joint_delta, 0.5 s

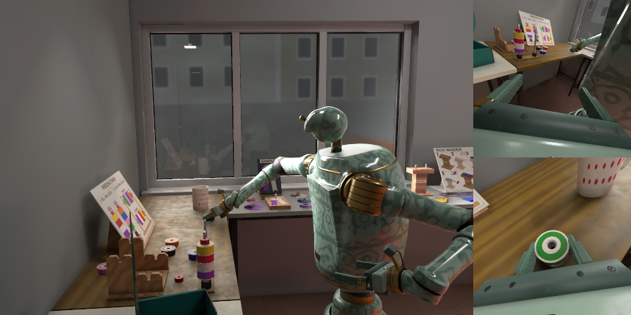R joints 82 77 -106 85 22 -45 -64, 552 -634 834, 66 -51 -55, -60 -80 1, 58. L joints -66 5 51 137 164 -93 103, 148 284 943, 62 -77 -15, -78 -63 -4, 110. Torso joints 274. Base. Camera 543 1239 1419, -8 -99 -14, -100 8 -2

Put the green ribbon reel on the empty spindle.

R563571543695589432363497 B500500500
